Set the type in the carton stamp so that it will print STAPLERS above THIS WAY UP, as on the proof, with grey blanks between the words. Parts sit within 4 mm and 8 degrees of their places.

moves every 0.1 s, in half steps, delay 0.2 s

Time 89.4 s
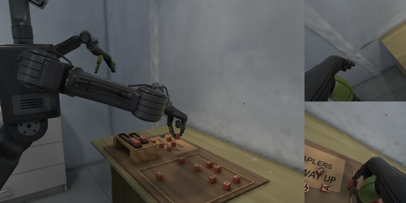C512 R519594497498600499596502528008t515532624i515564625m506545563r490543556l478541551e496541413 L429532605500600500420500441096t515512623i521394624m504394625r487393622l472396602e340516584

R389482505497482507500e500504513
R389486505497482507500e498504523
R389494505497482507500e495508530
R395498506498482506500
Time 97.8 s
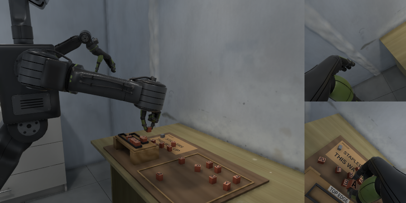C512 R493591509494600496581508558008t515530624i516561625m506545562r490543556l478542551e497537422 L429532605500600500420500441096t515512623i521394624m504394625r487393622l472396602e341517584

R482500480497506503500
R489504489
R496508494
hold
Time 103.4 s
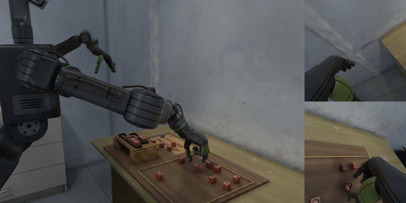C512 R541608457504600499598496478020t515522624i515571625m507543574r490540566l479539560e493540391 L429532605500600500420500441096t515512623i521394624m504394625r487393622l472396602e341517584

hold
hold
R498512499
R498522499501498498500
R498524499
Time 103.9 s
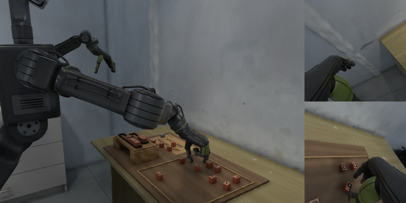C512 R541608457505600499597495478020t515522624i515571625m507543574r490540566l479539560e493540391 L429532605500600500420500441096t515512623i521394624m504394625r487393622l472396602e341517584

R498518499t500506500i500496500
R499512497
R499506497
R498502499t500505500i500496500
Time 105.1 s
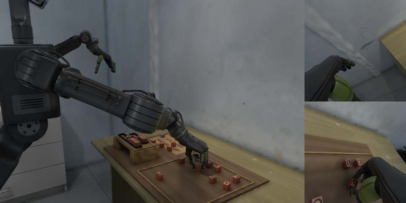C512 R541614457505600499598495479007t515532624i516564625m507543572r490540563l479539558e493543392 L429532605500600500420500441096t515512623i521394624m504394625r487393622l472396602e341517584

R490462505499496502500t500509497i501491497m500500497
R480460514499492502500m500500497r500500497l500500498
R464458527499486502500m500500497r500500497l500500498e506484502
R447458540500480504500e508482507
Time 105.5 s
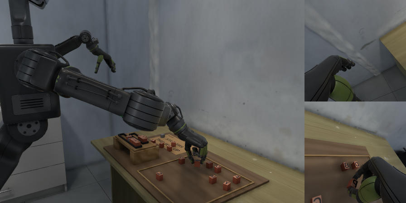C512 R540608458504600499598496481007t515532624i515564625m507544569r490540561l479540555e493541391 L429532605500600500420500441096t515512623i521394624m504394625r487393622l472396602e341517584

R427458554502474507500t501509498i501491498m500500497r500501498l500501498e508486514
R411460567502468507500e508494524
R404462573499464508500e510496536
R404466573499462508500m500501498r499501499l500501499e511494545 L499498497
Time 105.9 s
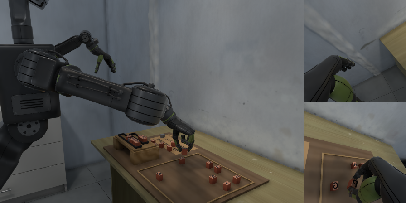C512 R527599469501600501600499497007t515532624i515564625m507544565r490541558l479540552e494538393 L429532605500600500420500441096t515512623i521394624m504394625r487393622l472396602e341517584

R406468574499464508500e512492554
R406472574499464508500
R406480574497464507500r500501499
R408484570497464507500
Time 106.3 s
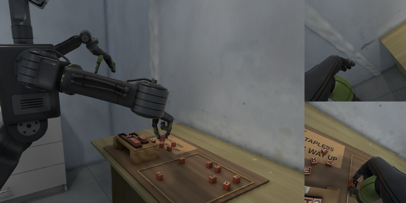C512 R504591488495600499596505528007t515532624i515564625m507545563r490542557l478541551e497537405 L429532605500600500420500440096t515512623i521394624m504394625r487393622l472396602e341517584

R423490559497470507500
R438496547500476506500e497500552
R458500531500484504500
R474504518499490502500
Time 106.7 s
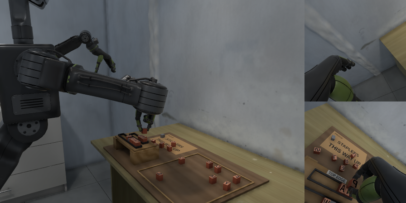C512 R488589501491599495587511547007t515532624i515564625m507545563r490542556l478541551e497538417 L429532605500600500420500440096t515512623i521394624m504394625r487393622l472396602e341517584

R489508507
R498510499
R499506497502500501500
hold
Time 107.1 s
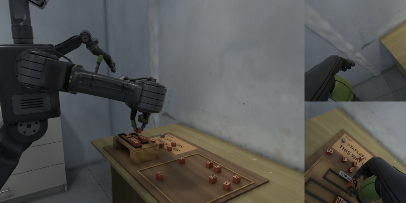C512 R483591505490599494584512553007t515532624i515564625m507545563r490542556l478541551e497539422 L429532605500600500420500441096t515512623i521394624m504394625r487393622l472396602e341517584

hold
hold
R500508496502500501500
R500518494
R500520494502500501500
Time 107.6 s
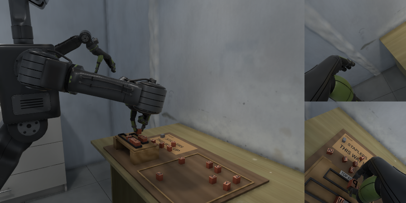C512 R483592505489599495584512553007t515532624i515564625m507545563r490542556l478541551e496539422 L429532605500600500420500441096t515512623i521394624m504394625r487393622l472396602e341517584

R501516496
R501510498
R501506498
R503502499501500498500
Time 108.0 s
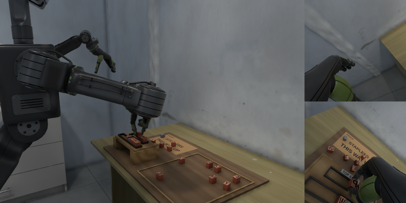C512 R483596504489599496584512553007t515532624i515564625m507545563r490542556l478541551e496542421 L429532605500600500420500441096t515512623i521394624m504394625r487393622l472396602e341517584

R504500500504500495500
R501502496505500491500
R496504492509502486500
R495506490511502483500
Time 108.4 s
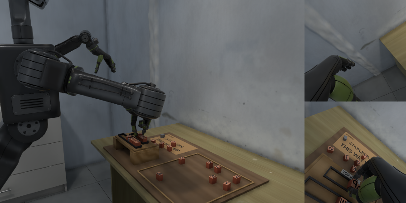C512 R483597504490599497584510553008t515531624i515563625m507545563r490542556l478541551e496542420 L429532605500600500420500441096t515512623i521394624m504394625r487393622l472396602e341517584

R495506490511500483500e498508495
R496504494507498488500
hold
R499498497500500500500
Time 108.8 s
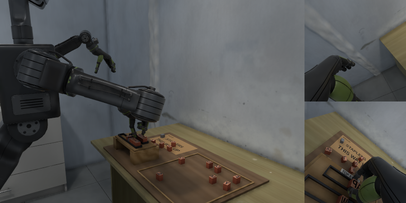C512 R483598503503600505585495553007t515531624i515563625m507545563r490542556l478541551e495544419 L429532605500600500420500441096t515512623i521394624m504394625r487393622l472396602e341517584

hold
R499500497t501508498i501494498
R499502497t500503499i500498499
R499502497t500499500i500501500
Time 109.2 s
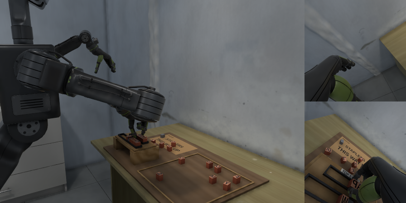C512 R483598503504600505584494553008t515531624i515563625m507545563r490542556l478541551e495544419 L429532605500600500420500441096t515512623i521394624m504394625r487393622l472396602e341517584

Rt500496500i500503500
R499496497t500494500i500504500
R499488497
R501478498t500496500i500501500m500500501r500500501l500500501
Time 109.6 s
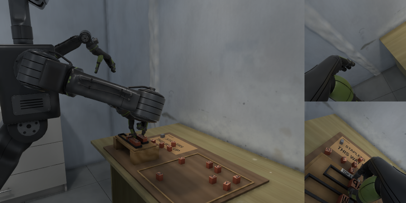C512 R483599503504600505584494553010t515530624i515566625m507545563r490542556l478541551e495544419 L429532605500600500420500441096t515512623i521394624m504394625r487393622l472396602e341517584

R501474498m500499506r500499502
R499474497t500497500i500502500m500498507r500498506l501498505
R502478505498496499500m500499507r500499504l500499503
R511484515497488497500m499500503l501497504
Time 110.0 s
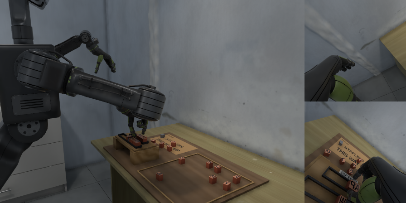C512 R483595503504600505584494553016t515525624i515568625m507544566r490542558l478541552e496542419 L429532605500600500420500441096t515512623i521394624m504394625r487393622l472396602e341517584

R521492529495478496500i500501500m499501504r500500502l501498503
R528498545492470493500m500500502l501499503e505476521
R539506562489458489500m500500502r500500502e503474531
R546512571488450487500m500500502r500500502e500476539
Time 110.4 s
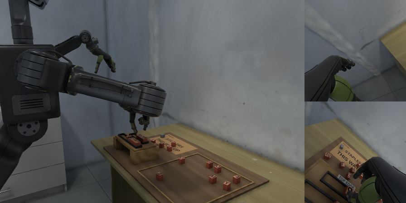C512 R486592507505600502579494561019t515523624i515571625m506543571r490541562l479538557e496540420 L429532605500600500420500441096t515512623i521394624m504394625r487393622l472396602e341517584

R542520565492454488500r500500502l500501501e497488537
R534526551493464489500r500500502e494496532
R522532532496474492500l500500501e493506523
R513534518500484496500e494512517
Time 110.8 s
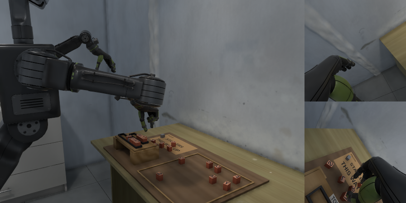C512 R495595521513599497555496584019t515523624i515571625m506543574r490541564l479539559e496535428 L429532605500600500420500440096t515512623i521394624m504394625r487393622l472396602e341517584

R506534507
R502532501501498498500
R499528497
R499522497
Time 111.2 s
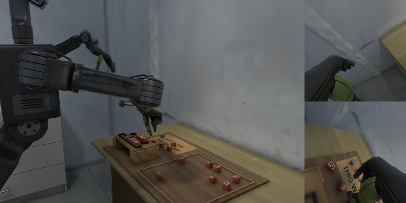C512 R499604526517598496543496590019t515523624i515571625m506543574r490541566l479539560e495538432 L429532605500600500420500441096t515512623i521394624m504394625r487393622l472396602e341517584

R499512497
hold
hold
R500504500
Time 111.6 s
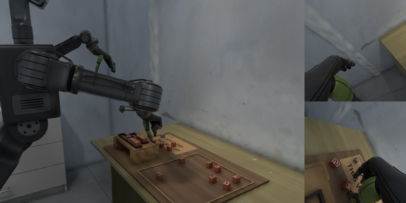C512 R499608526518598496542496591019t515523624i515571625m506543574r490541566l479539560e494540433 L429532605500600500420500441096t515512623i521394624m504394625r487393622l472396602e341517584

R504512501
R502520501
R501524498t501505500i500496500
R499518497
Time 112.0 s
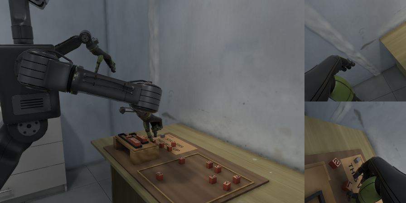C512 R499610527518598497542495591019t515523624i515571625m506543574r490541566l479539560e494541433 L429532605500600500420500441096t515512623i521394624m504394625r487393622l472396602e341517584

R499508497t500504500
Rt500504500i500496500
Ri500496500
Rt500504500i500496500
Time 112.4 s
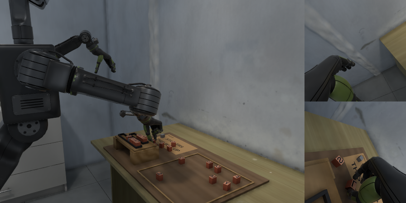C512 R499614527518598497542496591013t515527624i515568625m506543574r490541566l479539560e493544434 L429532605500600500420500441096t515512623i521394624m504394625r487393622l472396602e341517584

Rt500504500i500496500
Rt500499500i500499500
Rt500503499i500496499m500500499l500500499
R501496498t501508497i501491497m500500497r500500497l501500498
R501484498t501510497l501500497
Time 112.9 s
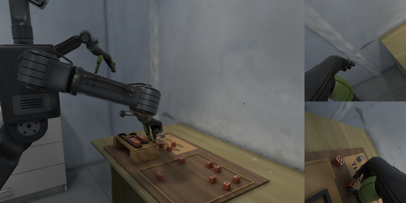C512 R499614527518598497542495591009t515529624i515564625m506543574r490541566l479539559e493544434 L429532605500600500420500441096t515512623i521394624m504394625r487393622l472396602e341517584

R499470497i502491498m500500497r500500497
R498466495501494498500i501492498m500500497r500500497l501500497e508476495
R495466492500484500500m500500497e512470490
R492466488499470502500m500500497r500500497l500501498e515466484
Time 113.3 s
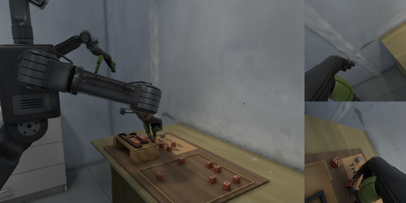C512 R499609527519598497541495591007t515531624i516563625m506543570r490541562l479539556e494541433 L429532605500600500420500441096t515512623i521394624m504394625r487393622l472396602e341516584

R489470485497458501500m500500497r500500497l500500498e515462478
R485470482496444500500e515450476
R481474478496432500500m500500497r500501497l500501498e514444480
R482474478496432500500
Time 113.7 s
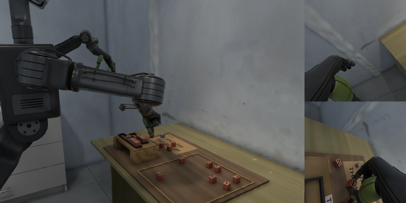C512 R497604525518598500517497599007t515531624i515563625m506543567r490540559l479539554e496535429 L429532605500600500420500441096t515512623i521394624m504394625r487393622l472396602e341516584

R486476480496438499500
R485480482496440499500m500501498r499501499l500501499
R484480481496438499500e499528487
R484480481496434499500e496542494
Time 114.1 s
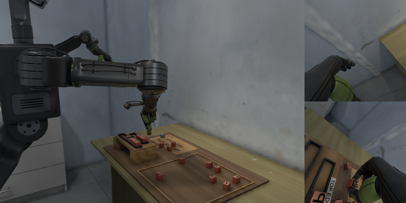C512 R493599521517598506462501593007t515531624i515563625m507544564r490542557l479540552e499524425 L429532605500600500420500441096t515512623i521394624m504394625r487393622l472396602e341516584

R482482478497428497500e495530509
R481478478497422497500e494514521
R479480477498422495500e494504532
R479482477498420495500e493496536
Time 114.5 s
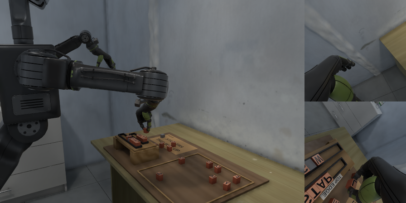C512 R489594517513598512421504561008t515531624i515563625m507544563r490542556l478541551e498530426 L429532605500600500420500441096t515512623i521394624m504394625r487393622l472396602e341517584

R479484475498420495500
R481486476498422493500
R481488476498422493500
R482488478498422493500e488486543
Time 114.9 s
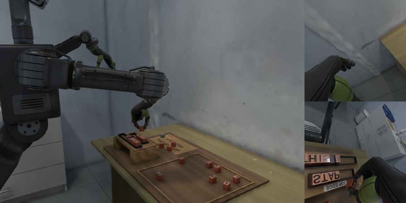C512 R484591512508598518400507506008t515531624i515563625m507544563r490542556l478541551e497530433 L429532605500600500420500440096t515512623i521394624m504394625r487393622l472396602e341517584

R484492481500434494500e490488537
R487496482500448496500e492490527
R490500486499464497500
R495502492501478498500
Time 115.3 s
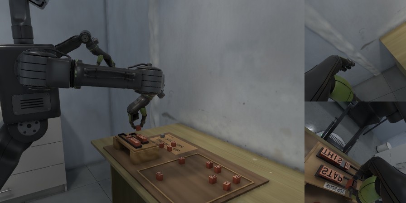C512 R481589509502598520408510461008t515531624i515563625m507544563r490542556l478541551e495528439 L429532605500600500420500441096t515512623i521394624m504394625r487393622l472396602e341517584

R498508495501488498500
R499512497
R499508497
hold
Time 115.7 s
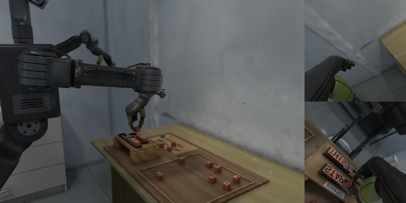C512 R480591508500598520416511447008t515531624i515563625m507544563r490542556l478541551e494528441 L429532605500600500420500441096t515512623i521394624m504394625r487393622l472396602e341516584

hold
R500506494
R501516492501500498500
R502518494
R501516496
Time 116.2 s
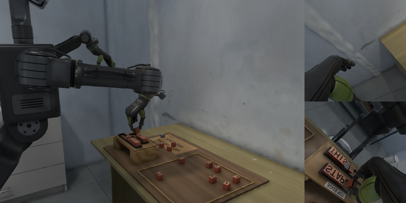C512 R480592507501598520416512447008t515531624i515563625m507544563r490542556l478541551e494529441 L429532605500600500420500441096t515512623i521394624m504394625r487393622l472396602e341516584

R499510497
R497504497
R497502497
R498500495499500504500
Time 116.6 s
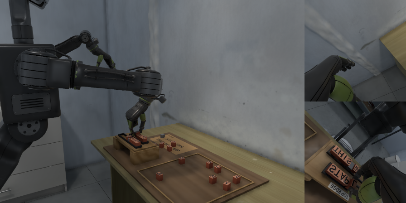C512 R480596507501598520416512447008t515531624i515563625m507544563r490542556l478541551e494531441 L429532605500600500420500441096t515512623i521394624m504394625r487393622l472396602e341516584

R501500496495500509500
R504504500491500514500
R506506500489500517500
R508504501489500517500
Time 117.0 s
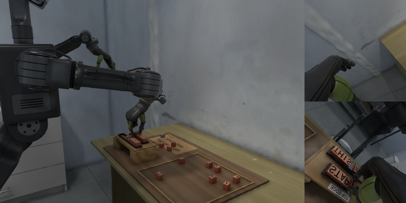C512 R480597506497598518416507447008t515531624i515563625m507544563r490542556l478541551e493532443 L429532605500600500420500441096t515512623i521394624m504394625r487393622l472396602e341516584

R507502498
hold
R501498498500502500500t500508498i502490497m500501500r500501499l500501500
R501498498
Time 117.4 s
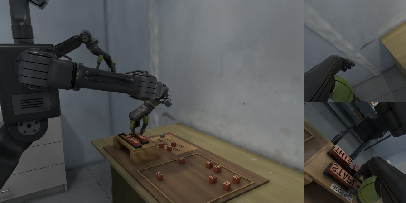C512 R481598507487598512415495447008t515531624i515564625m507544563r490542556l478541551e490534448 L429532605500600500420500440096t515512623i521394624m504394625r487393622l472396602e341516584

hold
Rt500506499i501493498
Rt500502500i500498500
R499500497t500499500i500501500
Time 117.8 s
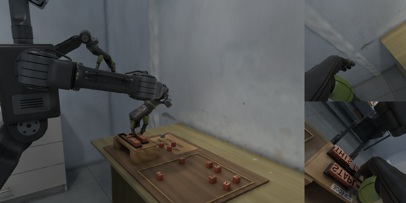C512 R481598507487598511415495448008t515531624i516563625m507545563r490543556l478542551e490535448 L429532605500600500420500441096t515512623i521394624m504394625r487393622l472396602e341516584

Rt500497500i500503500
Rt500496500i500503500
hold
Rt500497500m500499503r500499502l500499502
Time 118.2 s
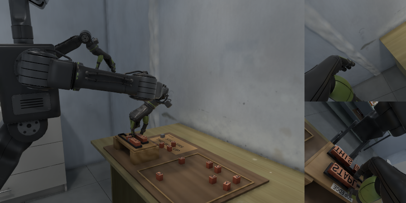C512 R481598507487598511415495448011t515530624i515566625m507545563r490543556l478542551e490535448 L429532605500600500420500441096t515512623i521394624m504394625r487393622l472396602e341516584

Ri500501500m500499505r500497503l500499503
Rt500498500i500501500m500500506r500498506l501498505
R501496498r500499504l501499503
R501492498m500501504l501498503
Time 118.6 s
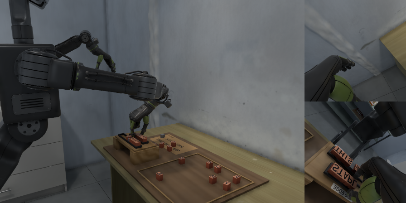C512 R481598507487598511415495448015t515526624i515568625m507544567r490541558l478541553e490535448 L429532605500600500420500441096t515512623i521394624m504394625r487393622l472396602e341516584

R499488497r500500502l501499503
R498484495r500500502
R500480496t500499500m500500502r500500502
R501478498t500497500i499502500r500500502l500500502e502484501
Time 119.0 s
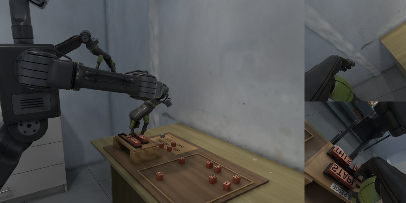C512 R481597507487598512415495448017t515525624i515569625m507545571r490540562l479539557e490534447 L429532605500600500420500441096t515512623i521394624m504394625r487393622l472396602e341516584

R503482497500506500500r500500502l500500501
R510486497500516500500i500502500m500499501r500500502
R522492498498530499500
R533496497496542499500
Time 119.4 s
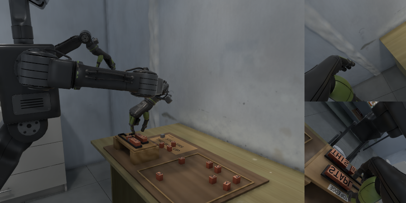C512 R481593507487599512414495449020t515523624i515570626m507545573r490540565l479539559e491532447 L429532605500600500420500441096t515512623i521394624m504394625r487393622l472396602e341517584

R544502497494558498500m499499501
R552508498494570500500e513502464
R556514498494576500500
R560518499494576500500
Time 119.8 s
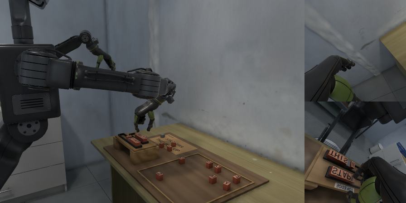C512 R490593507493599511401495486020t515522624i515571626m506544574r490540566l479539559e494532439 L429532605500600500420500441096t515512623i521394624m504394625r487393622l472396602e341516584

R558522500495576502500
R558526500495576502500e507512464
R558528498496576505500e506512466
R558528498496574505500e504508467
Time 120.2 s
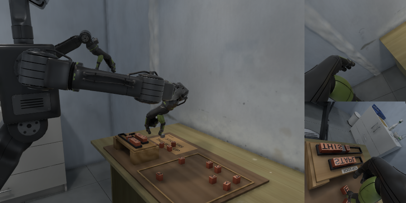C512 R502598507498600508407495536020t515522624i515571626m506543574r490540566l479539559e496534432 L429532605500600500420500441096t515512623i521394624m504394625r487393622l472396602e341516584

R549528499497564503500
R537524499499550504500
R524520498499532502500
R516516497500520500500
